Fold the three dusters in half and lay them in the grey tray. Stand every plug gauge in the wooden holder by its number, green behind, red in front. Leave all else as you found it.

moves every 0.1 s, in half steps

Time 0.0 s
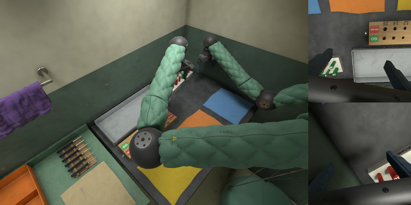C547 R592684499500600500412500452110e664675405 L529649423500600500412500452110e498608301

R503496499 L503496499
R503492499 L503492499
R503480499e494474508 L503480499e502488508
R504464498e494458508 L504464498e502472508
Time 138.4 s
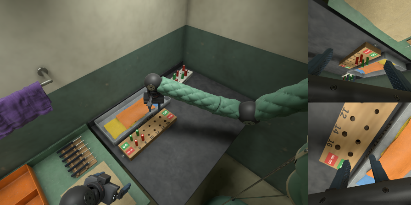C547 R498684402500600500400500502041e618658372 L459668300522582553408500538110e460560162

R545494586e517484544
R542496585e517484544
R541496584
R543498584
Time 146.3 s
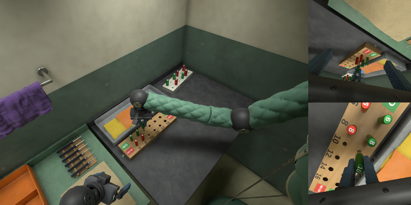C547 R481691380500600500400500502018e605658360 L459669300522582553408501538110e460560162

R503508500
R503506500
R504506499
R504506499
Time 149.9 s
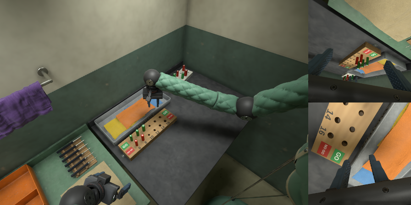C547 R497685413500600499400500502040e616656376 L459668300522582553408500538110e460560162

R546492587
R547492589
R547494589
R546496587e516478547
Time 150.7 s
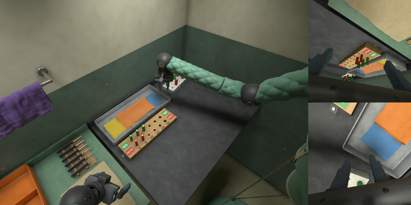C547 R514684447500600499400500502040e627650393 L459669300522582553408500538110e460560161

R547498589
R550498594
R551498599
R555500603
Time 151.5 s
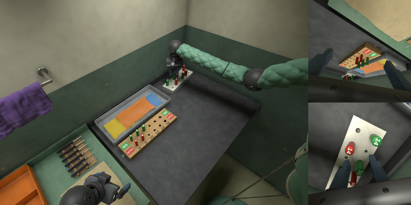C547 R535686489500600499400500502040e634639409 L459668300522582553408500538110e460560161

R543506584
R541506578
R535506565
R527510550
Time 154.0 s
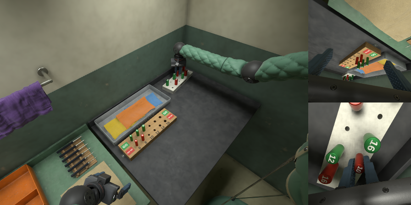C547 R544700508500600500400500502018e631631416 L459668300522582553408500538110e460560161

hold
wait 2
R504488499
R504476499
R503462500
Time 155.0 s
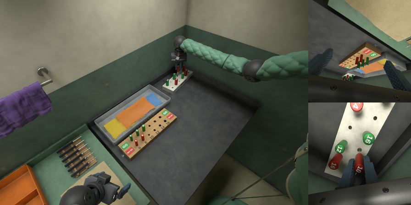C547 R544686508500600500400500502018e634630418 L459668300522582553408501538110e460560161

R502434466
R495452439
R488470415
R476486405e501530470
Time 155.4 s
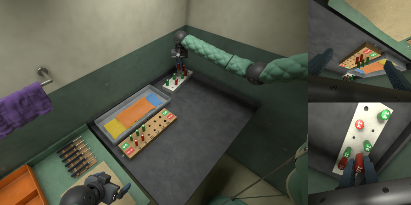C547 R543676497500600500400500502018e639635414 L459668300522582553408500538110e460560161

R467496410e489526472
R458502412e477524470
R451504410e467524465
R449504407e463522463
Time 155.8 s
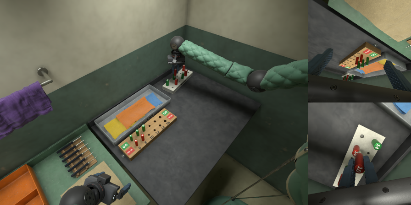C547 R536676481500600500400500502018e638641408 L459668300522582553408501538110e460560161

R446504404e460522463
R447502405e460520463
R446502404e459520462
R450506403e460520460
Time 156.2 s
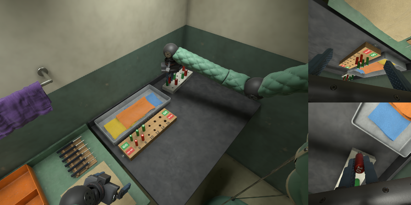C547 R523677459500600500400500502018e632646399 L459668300522582553408500538110e460560161

R456504403e463520458
R465504401e469520455
R472506400e475522456
R478508392e482526452
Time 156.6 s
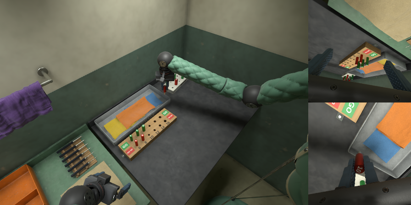C547 R514679439500600500400500502018e629652390 L459669300522582553408501538110e460560161

R481508387e484528448
R486508383e487526445
R487510387e487524445
R487512390e486522446
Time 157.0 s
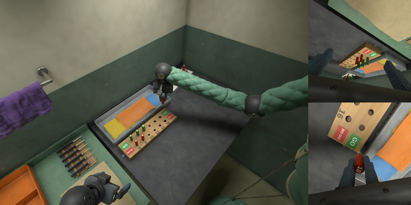C547 R511681415500600500400500502018e628658379 L459668300522582553408500538110e460560162

R485512394e483522446
R482512402e477516451
R478510413e473512457
R469512424e465506462
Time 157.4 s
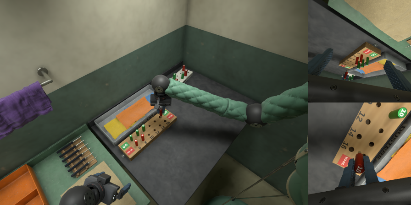C547 R506684395500600500400500502018e626662368 L459668300522582553408500538110e460560162

R464512436e458500467
R460512442e455496470
R461510449e458496473
R461512449e457496474
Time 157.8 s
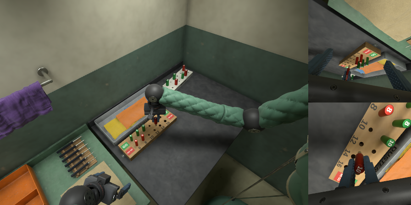C547 R498687383500600500400500502018e619663362 L459669300522582553408501538110e460560162

R461514452e457494474
R462514456e458492476
R466512461e460490479
R480506477
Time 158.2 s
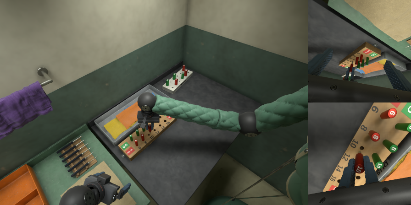C547 R490691373500600500400500502018e613662357 L459668300522582553408500538110e460560162

hold
hold
hold
R503500500
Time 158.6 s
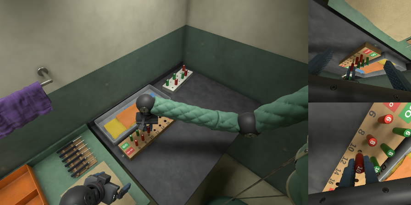C547 R489691372500600500400500502018e612662356 L459668300522582553408500538110e460560162

R502504499
R502506499
R503506500
R503506500
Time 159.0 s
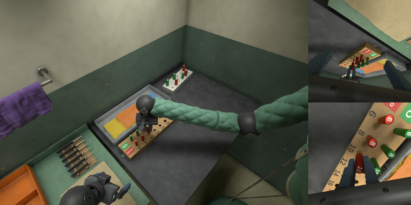C547 R489692372500600500400500502018e612662356 L459668300522582553408500538110e460560162

R503508500
R503512500
R503514500
R503518500
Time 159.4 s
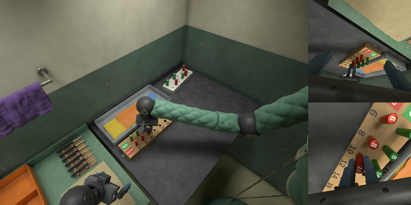C547 R489696372500600500400500502018e613662355 L459668300522582553408500538110e460560162

R503520500
R504514499
hold
hold
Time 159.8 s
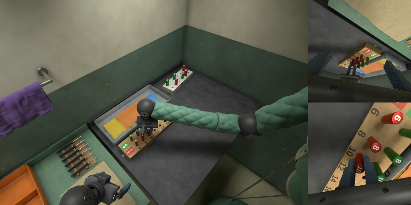C547 R489699372500600500400500502018e613663355 L459668300522582553408500538110e460560162

hold
R503498500500502500524
hold
hold
hold
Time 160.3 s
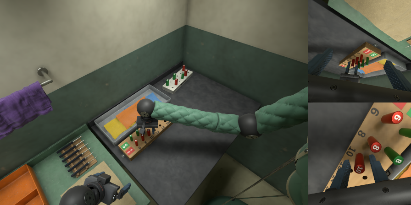C547 R489699372500600500400500503041e613663355 L459668300522582553408500538110e460560162

hold
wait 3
R503476500
R503454500
R502444499
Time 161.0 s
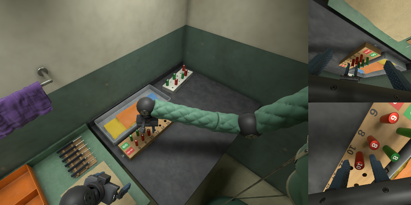C547 R489695372500600500400500503042e613662355 L459668300522582553408500538110e460560162

R502448499
R503466500
hold
hold
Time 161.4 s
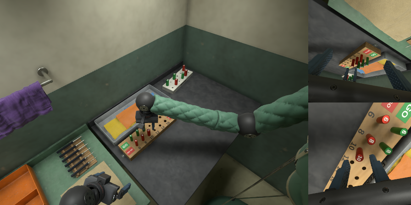C547 R489688372500600500400500503042e611662355 L459668300522582553408500538110e460560162

hold
R520492538e504494529
R538488575e521492548
R552486597
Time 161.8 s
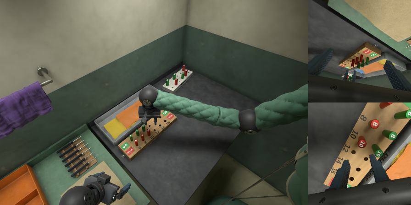C547 R493687382500600500400500503042e614662360 L459668300522582553408501538110e460561162

R551488593
R551490593
R549490590
R549490590
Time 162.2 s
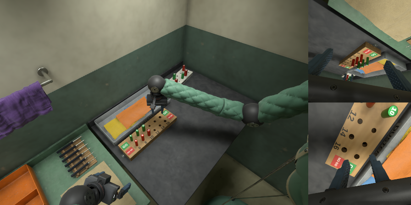C547 R502685399500600500400500503042e622661369 L459668300522582553408500538110e460560162

R547492589e523484551
R547492589
R546492590
R546494587
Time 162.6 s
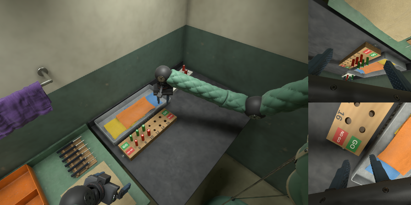C547 R512684419500600500400500503042e629658379 L459668300522582553408500538110e460560162

R548496586
R546494584
R546494587
R545496583
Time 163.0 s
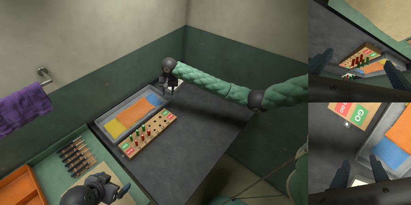C547 R521684437500600500400500503042e634655386 L459668300522582553408500538110e460560162

R546498587e518476545
R547498589
R551498596
R552500597
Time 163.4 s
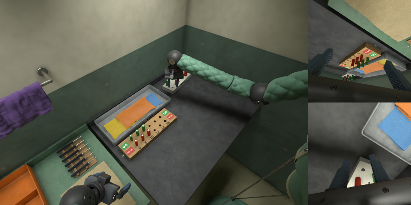C547 R531684456500600500400500503042e640651395 L459668300522582553408500538110e460560162

R553500602
R556502602
R555502603
R554506599
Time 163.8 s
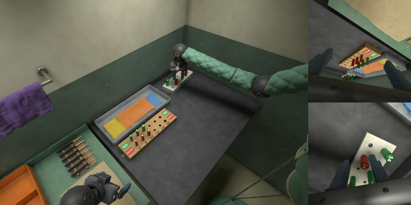C547 R541685477500600500400500503042e644646403 L459668300522582553408500538110e460560161

R550504594
R548506586
R541506575
R535508565e492468533
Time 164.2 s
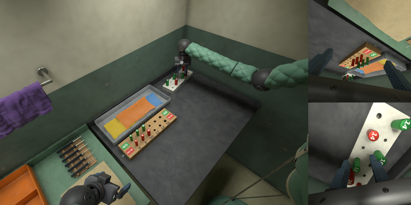C547 R550687494500600500400500503042e646640410 L459668300522582553408500538110e460560161

R529510552
R520510536
R514514519
R508524509
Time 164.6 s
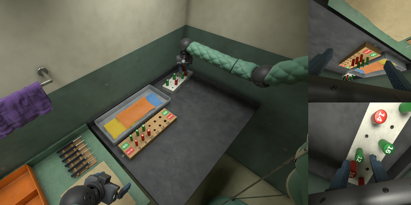C547 R553690501500600500400500503042e646637414 L459668300522582553408500538110e460560161

R504532502
R503544497
R502544499
R502530499
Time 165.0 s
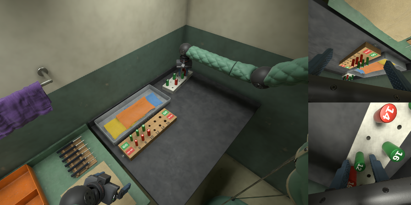C547 R553699501500600500400500503042e645638412 L459668300522582553408500538110e460560161

hold
R504498499
hold
hold
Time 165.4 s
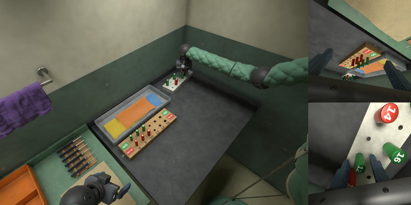C547 R554699501500600500400500503042e644638412 L459668300522582553408500538110e460560161

hold
R503498500498500501494
hold
hold
R502498499500498500494
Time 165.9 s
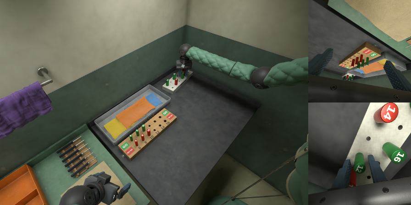C547 R553700501500600499400500503036e644638412 L459668300522582553408501538110e460560161

hold
R503498500500500500494
hold
R503496500501500502494
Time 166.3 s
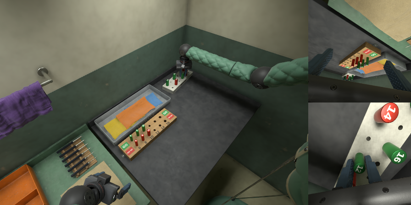C547 R553700501500600499400500502025e644638412 L459668300522582553408500538110e460560161

hold
R504498499500500500494
hold
hold
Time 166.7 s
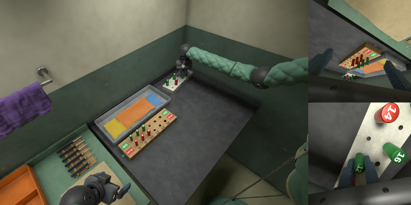C547 R554700501500600500400500502020e644638412 L459668300522582553408500538110e460560161

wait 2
R502486499
R502474499
R503462500
R503452500
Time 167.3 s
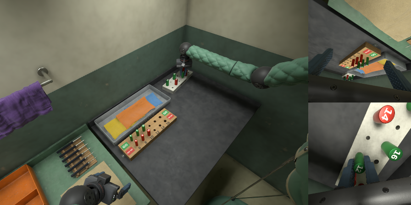C547 R553696501500600500400500502020e645638412 L459668300522582553408501538110e460560161

R503436500
R502424496
R503424482
R501434462
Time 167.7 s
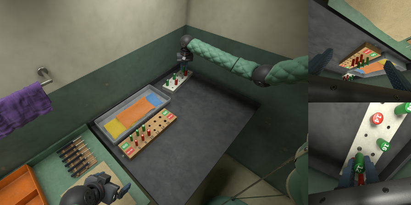C547 R553682499500600500400500502020e647637414 L459668300522582553408501538110e460560161

R495454436
R483472417
R468488408
R457496413e476520473
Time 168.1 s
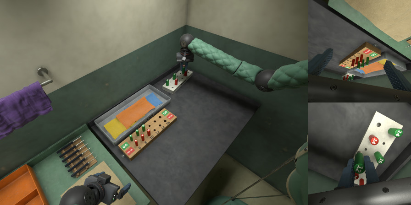C547 R550675484500600500400500502020e650642409 L459668300522582553408500538110e460560161

R447502414e465518475
R442502415
R437504412
R434500411
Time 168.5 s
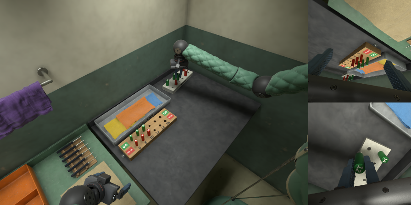C547 R538676467500600500400500502020e644646402 L459669300522582553408501538110e460560161

R435504406
R437504409
R443506409
R443506406
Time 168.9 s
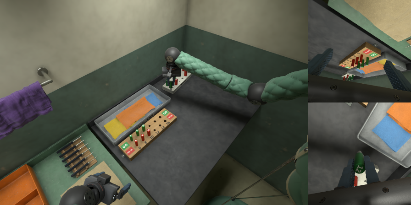C547 R524678448500600500400500502020e636651394 L459668300522582553408500538110e460560161

R452508404e459514462
R455510399e463516460
R462512398e466518455
R464516397e465520451
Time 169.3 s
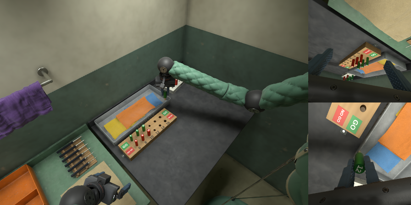C547 R514680427500600500400500502020e630655385 L459669300522582553408501538110e460560161

R462518398e465516451
R460518405
R459516419
R457516429
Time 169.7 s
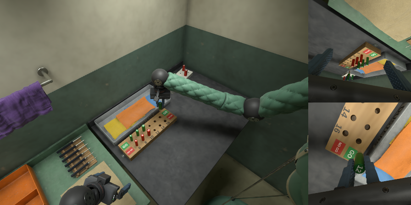C547 R505685408500600500400500502020e624659375 L459668300522582553408500538110e460560162

R459514440
R457514444
R460514447
R460512450
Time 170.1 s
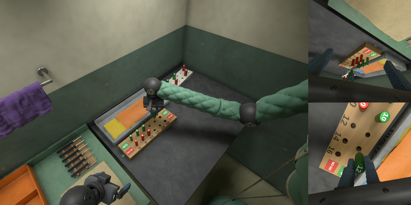C547 R496688396500600500400500502020e617660368 L459669300522582553408501538110e460560162

R463512458e459492483
R467512462e461490486
R480506477
hold
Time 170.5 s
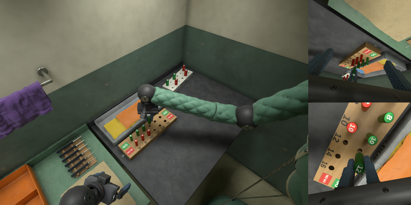C547 R489691388500600500400500502020e612659365 L459668300522582553408500538110e460560162

hold
hold
R506500500
R504506499
